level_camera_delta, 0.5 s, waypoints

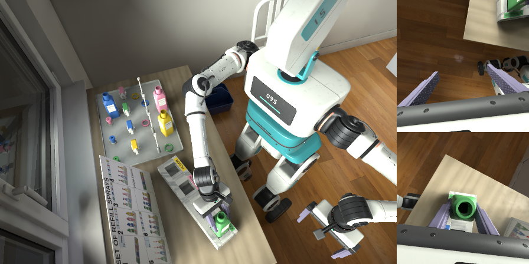R 63 1024 281, 24 92 -31, -79 0 -62, 54. L 366 915 207, 0 100 0, -60 0 80, 128. Base. Camera 1168, -2 83 56, 100 2 0

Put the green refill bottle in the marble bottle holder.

R500512501500500500490 L500500500 B500500500
